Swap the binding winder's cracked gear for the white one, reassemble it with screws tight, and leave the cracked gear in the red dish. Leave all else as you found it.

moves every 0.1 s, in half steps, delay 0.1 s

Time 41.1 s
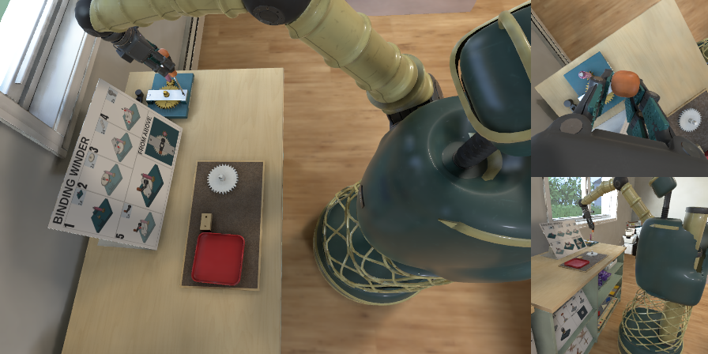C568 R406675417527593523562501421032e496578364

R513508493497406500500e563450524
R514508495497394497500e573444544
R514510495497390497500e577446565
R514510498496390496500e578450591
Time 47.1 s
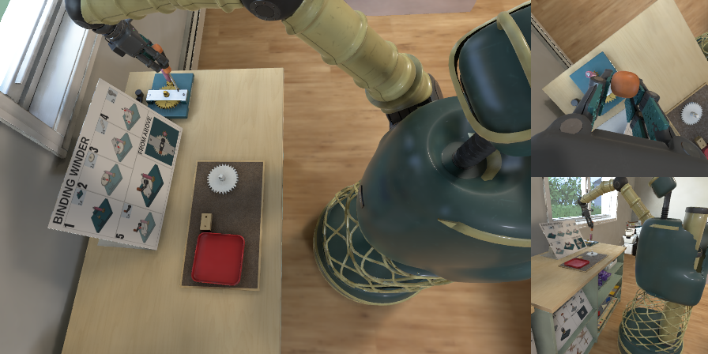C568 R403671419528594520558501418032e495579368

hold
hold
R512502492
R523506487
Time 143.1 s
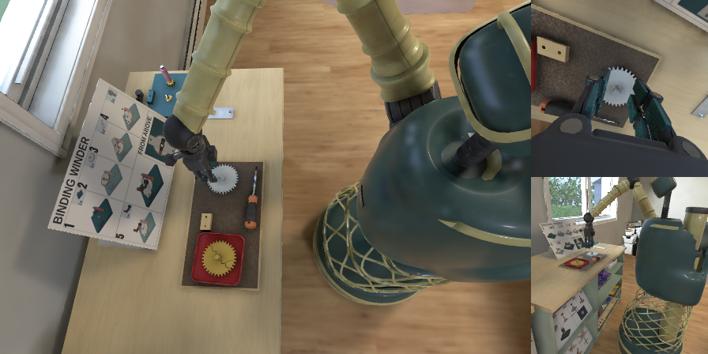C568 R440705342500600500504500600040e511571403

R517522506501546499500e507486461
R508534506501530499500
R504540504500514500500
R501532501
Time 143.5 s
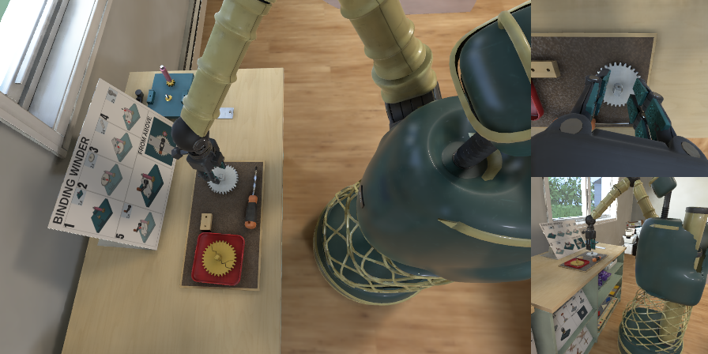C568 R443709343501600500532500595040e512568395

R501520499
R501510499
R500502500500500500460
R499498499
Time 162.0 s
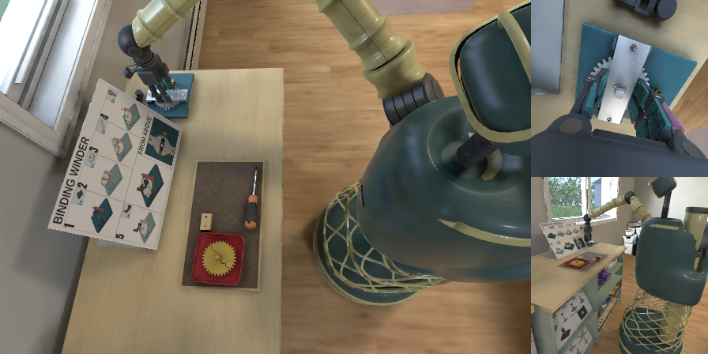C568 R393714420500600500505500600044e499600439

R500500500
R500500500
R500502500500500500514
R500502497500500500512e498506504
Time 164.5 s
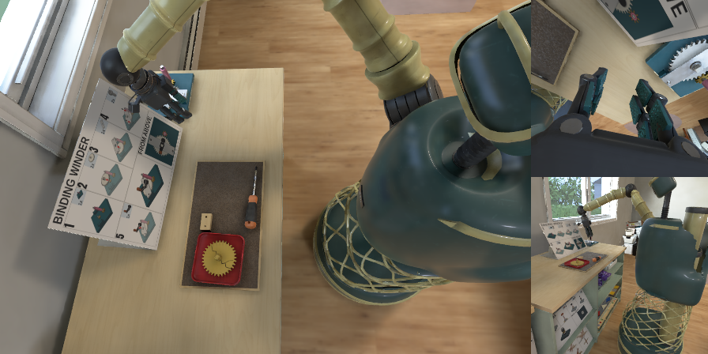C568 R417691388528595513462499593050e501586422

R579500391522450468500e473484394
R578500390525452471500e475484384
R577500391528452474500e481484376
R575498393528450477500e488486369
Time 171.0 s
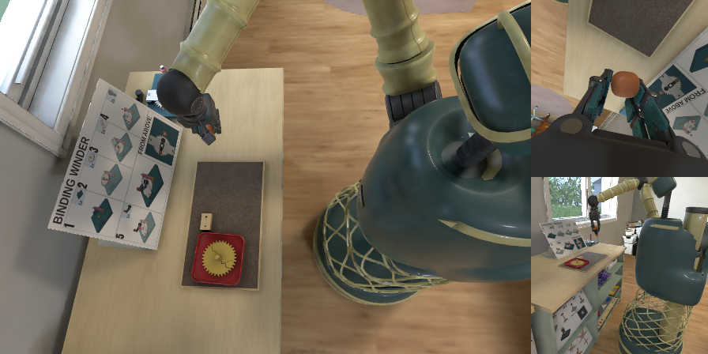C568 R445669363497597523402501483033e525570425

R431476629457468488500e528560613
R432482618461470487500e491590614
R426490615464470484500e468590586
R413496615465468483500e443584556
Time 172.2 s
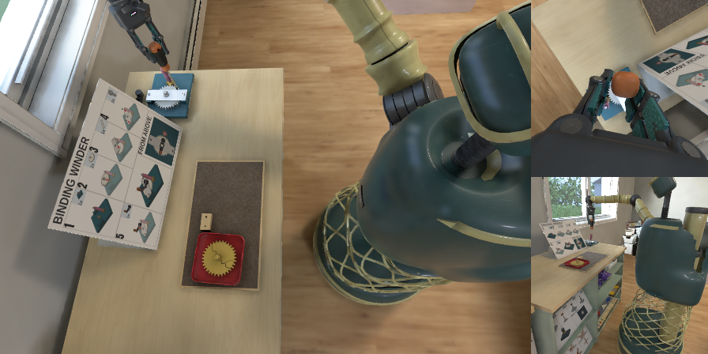C568 R403668422523594475427500432033e509605455

R499516496
R502506496
R501500499500498500500
hold
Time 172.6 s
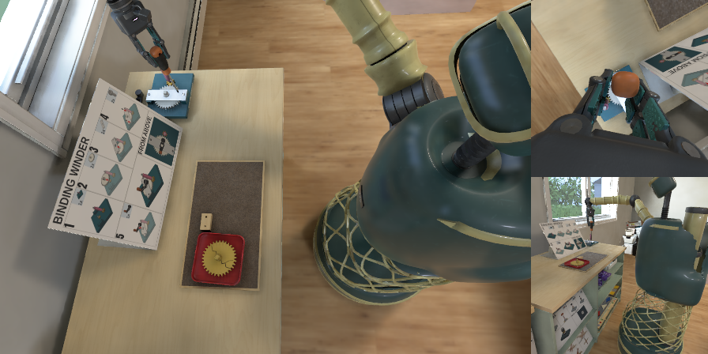C568 R403671422524594476427501432033e508606455

R500498497500500500500
R501498499
hold
R501496499
hold
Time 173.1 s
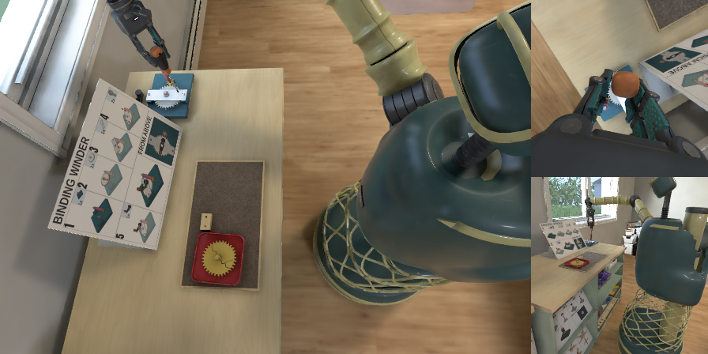C568 R403671422524594475427500431033e508606455

hold
R501498499
hold
R503500500
R511502500
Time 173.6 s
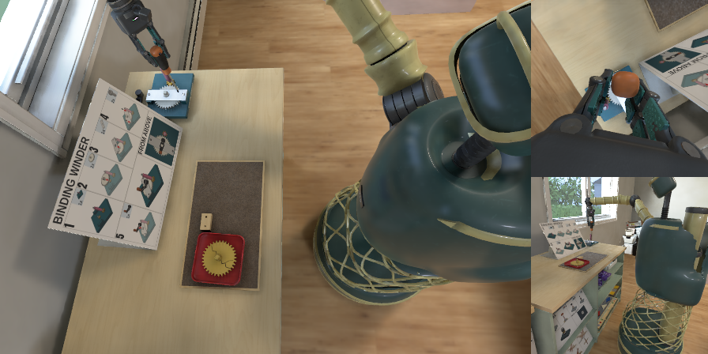C568 R403671422524594475427500431033e508606455

R523504501
R520506501
R509506498
R502508496500500500500
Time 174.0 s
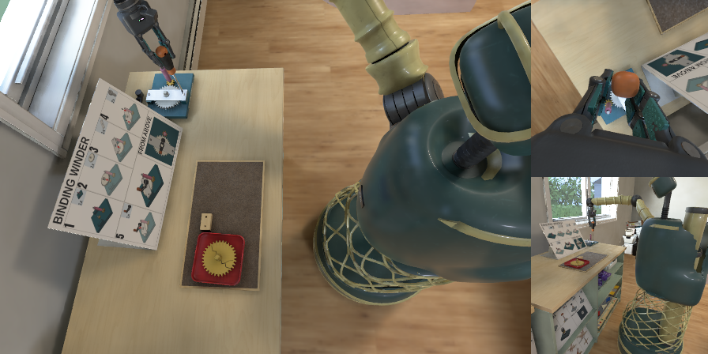C568 R407672422524594475427500431033e511606457

R503508497
R503508500
R503510500500504500500
R503510500500524500500
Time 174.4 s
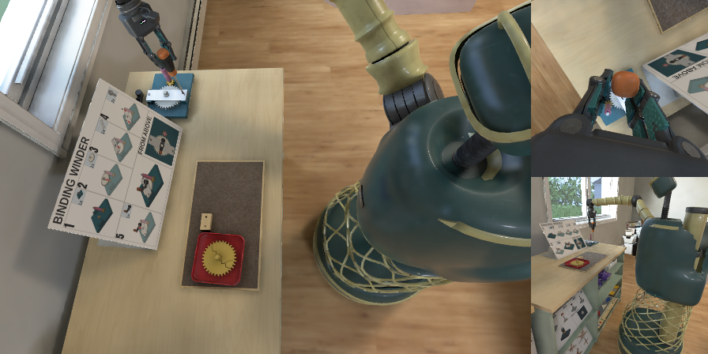C568 R407674422523594475427500432033e512606458

R506510503500550500500
R508510506500576500500
R510510505501598499500e565474527
R513510502501606499500e573464520
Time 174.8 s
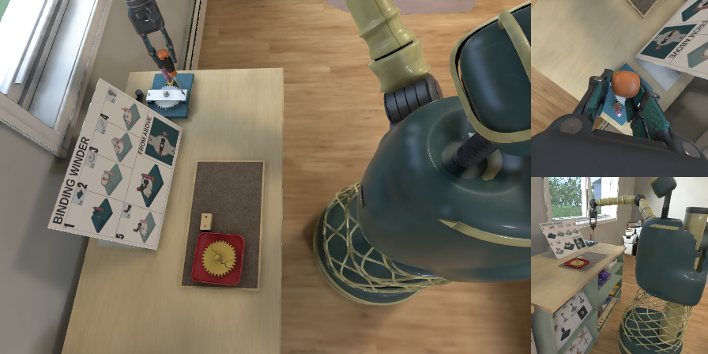C568 R408674422509594467405499470033e519604462

R514510501500606497500
R514510498499606496500
R514510495499606496500
R513510493499600496500
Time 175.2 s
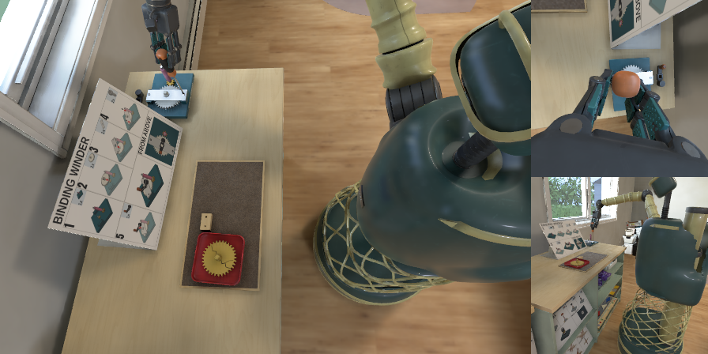C568 R411674422482594470413498549033e535593463

R510510491499594496500
R507510490497588494500
R506510489497582494500
R503510489499578496500
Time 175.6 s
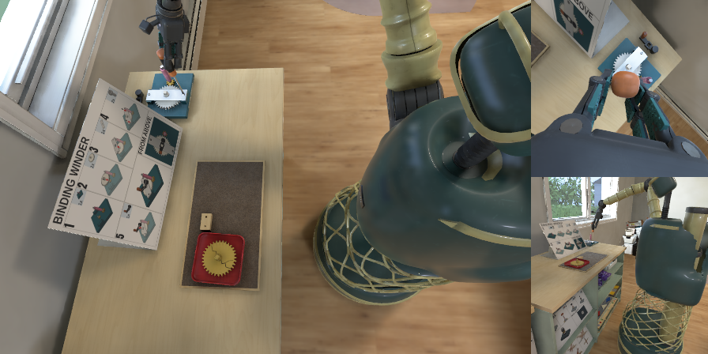C568 R413674421467594488464500593033e541573442

R502510487500576497500
R499512487500576497500
R498512489500576497500
R496512490500578494500e448484338
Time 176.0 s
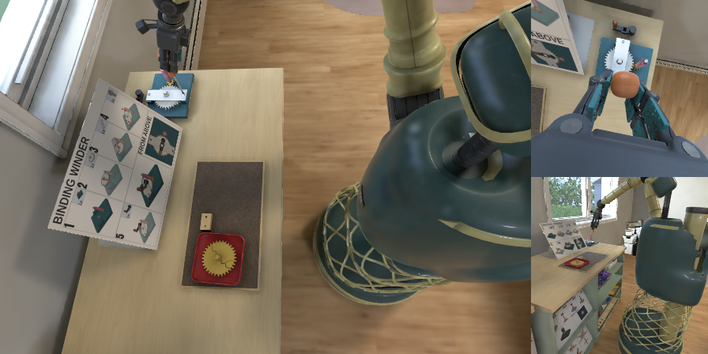C568 R413674419466594507521501598032e537559411

R495512488500582494500e441500339
R493512490500584497500e437516340
R492512491500588497500
R490512493500594497500
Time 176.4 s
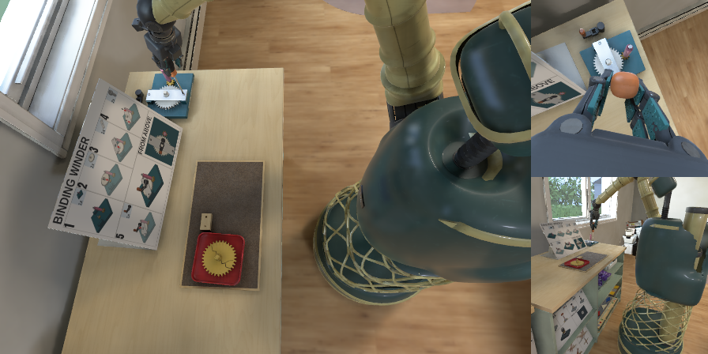C568 R412674417476594524574501567032e527558377

R487512495500596497500
R489512497500592497500e424564409
R490512498500588497500e435552459
R490510501499586499500e440544491
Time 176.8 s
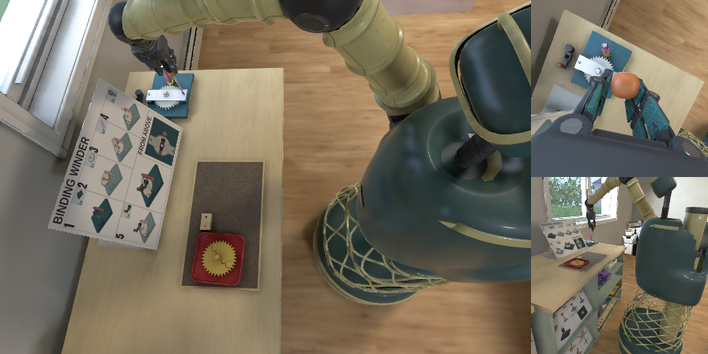C568 R409674415499594534600500504032e511569350

R490510504499586499500e442542508
R490510507500592500500e439548507
R491510508499602501500e435556506
R493502507501588501500e449546506
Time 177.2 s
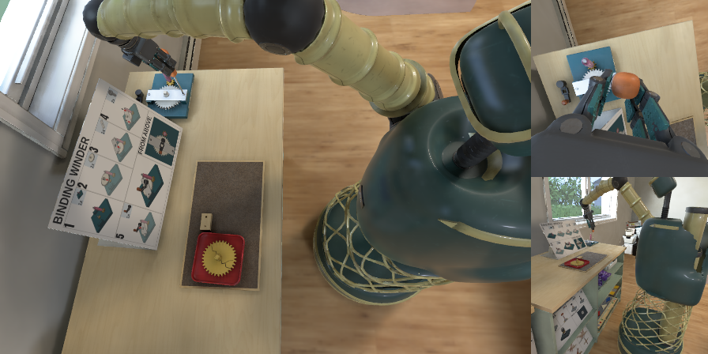C568 R407674416521594526579499439032e499579349

R496488504501546501500e480520505
R501476499501500501500
R504478496501462501500e532468506
R506490495501432501500e554446523
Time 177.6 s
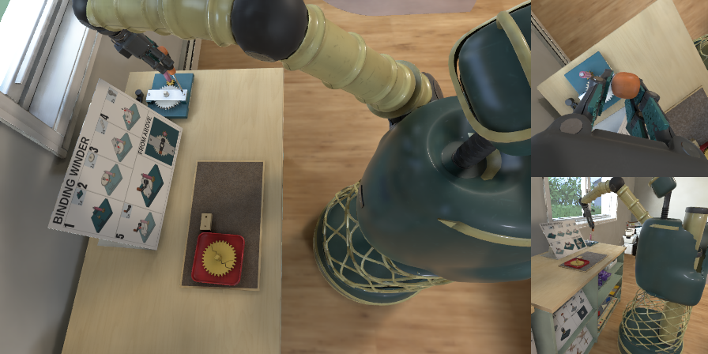C568 R406671417526594521564500423032e493584351

R510498496500408500500e568436527
R512498495500394500500e575434531
R510496493500390500500e580434548
R509498498500388500500e583438576
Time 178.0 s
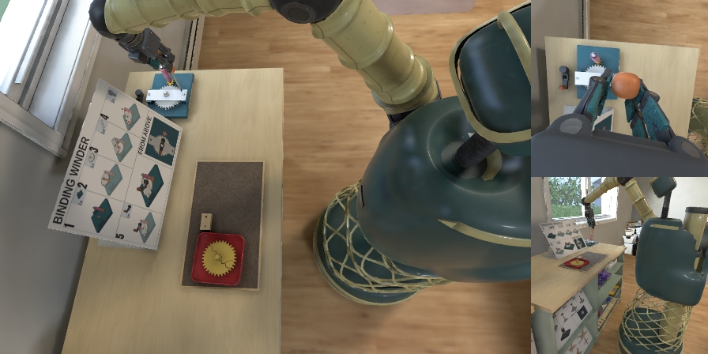C568 R408671416506594533599500484032e507571356

R510500502500388500500e582444607
R508498503500394500500
R507498505497404500500
R505500506497410500500
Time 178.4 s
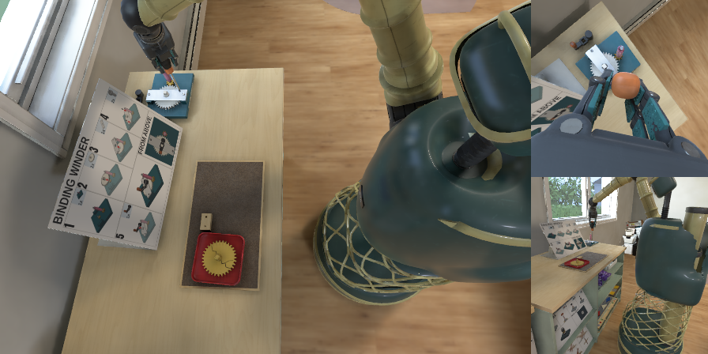C568 R410671416482594529584499554032e524559377

R505500509500414500500
R504498510500420500500e547522663
R502500509499422499500
R500502511499422499500
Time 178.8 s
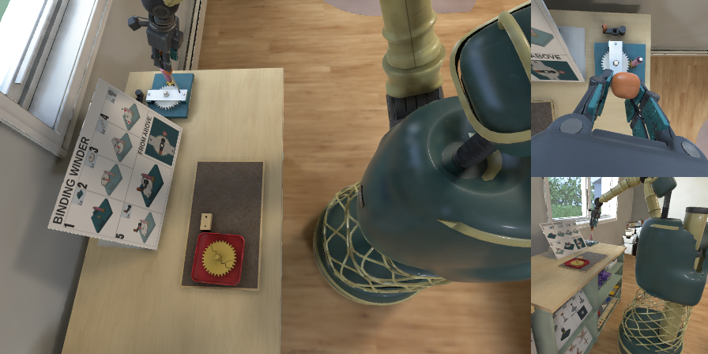C568 R411670418468594509525499597032e536559410

R498502510500424500500
R497500508499424501500
R495500507499418499500
R493500510499412499500
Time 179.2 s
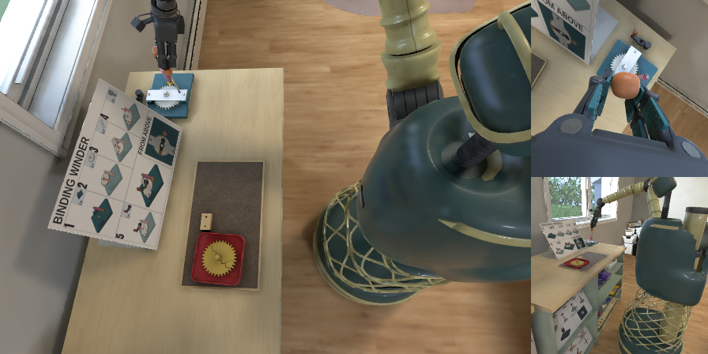C568 R410671420468594489466500594032e541573443

R490500509500408500500e475604602
R490500507500404500500
R488500505500400500500
R486502502500400500500
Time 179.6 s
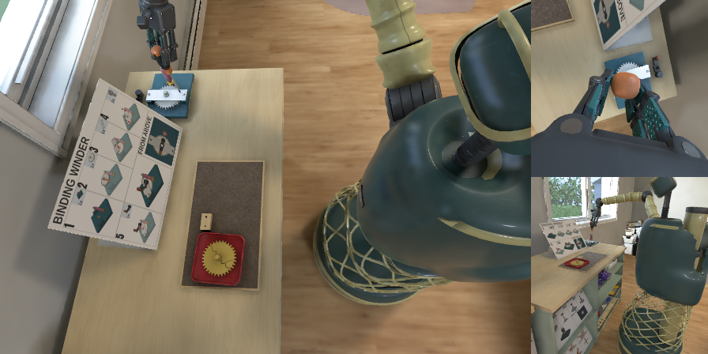C568 R408670422484594471412500548032e535595464

R485500498500400500500
R485500495500396500500
R486500494500400500500
R488500490500414500500
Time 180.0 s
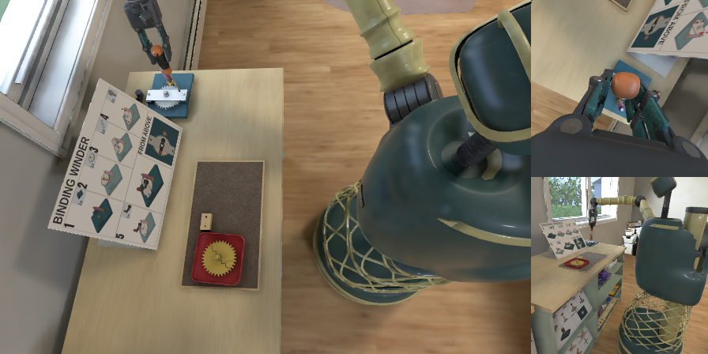C568 R405671423509594468404500473032e520606465

R491498490501432499500
R493498493501456499500
R497500494500474500500
R501500499
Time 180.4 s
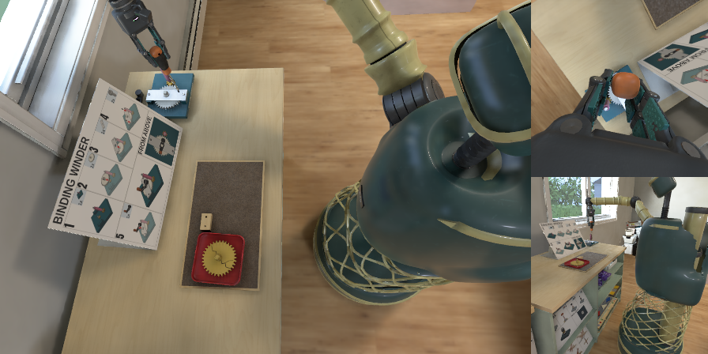C568 R403671421522594475425500434032e509609458

hold
hold
R511502500
R522506504500500503500
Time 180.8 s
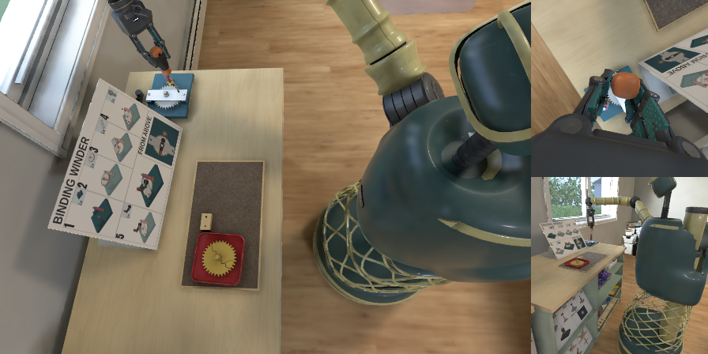C568 R403671421523594475427500432032e508609458

R518508505
R508506500
R503508497
R503508497
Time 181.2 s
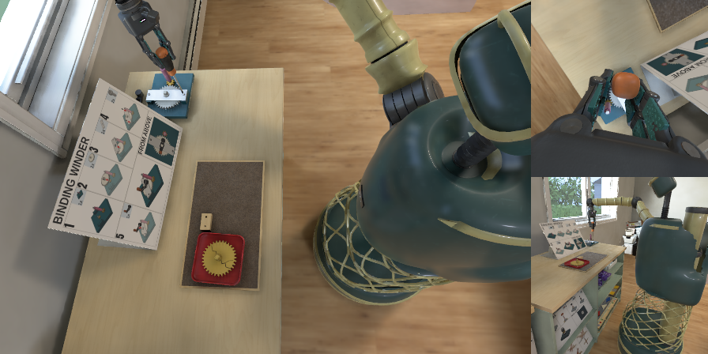C568 R406673422522594475427499432032e512610461

R503508497
R501510499500504500500
R504510502500526497500
R507510505499552499500
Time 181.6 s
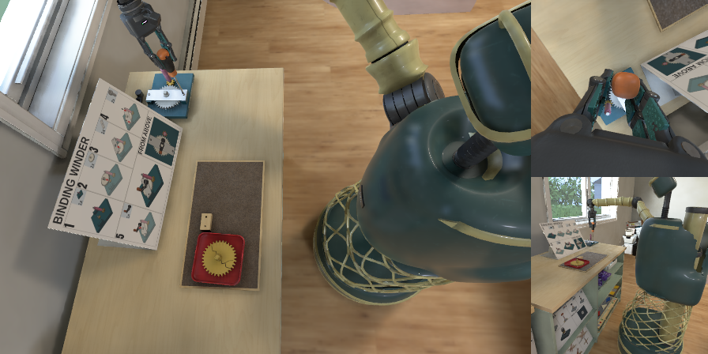C568 R407674422520595474424499435032e512610462

R510510505500578500500
R511510503500596497500
R513510502500602497500
R513510499500600497500
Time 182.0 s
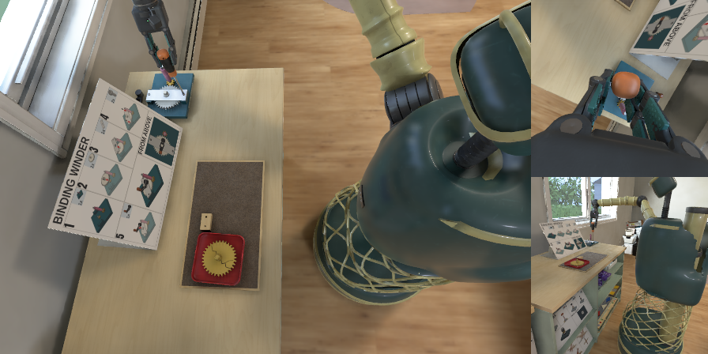C568 R409674422500594467400497491032e524606467

R513510496499600496500
R513510493499600496500
R512510492499598496500e538420443
R509510492499596496500e523410419
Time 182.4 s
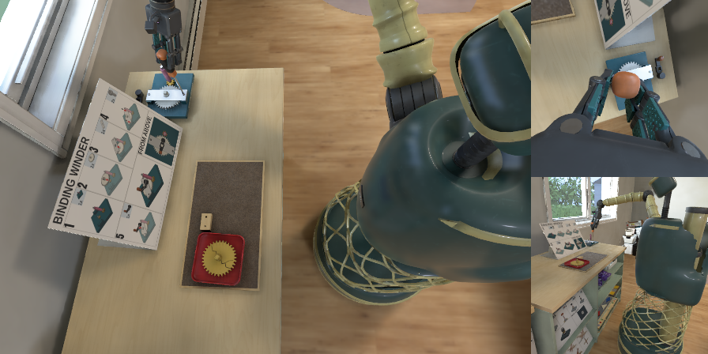C568 R411674421477594475421497562032e538594464

R507510490497592494500e508404394
R505512490499586496500e495408377
R503512489499580496500
R500512489499576496500
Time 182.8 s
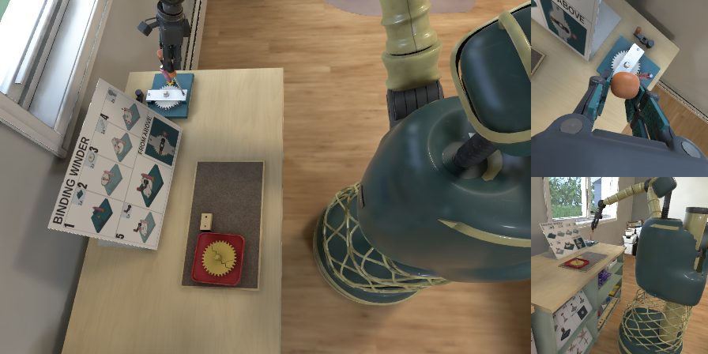C568 R413674420466594493477499597032e541574443

R498512489500576497500
R496512490500578497500
R496512490502578496500
R495512491502582496500
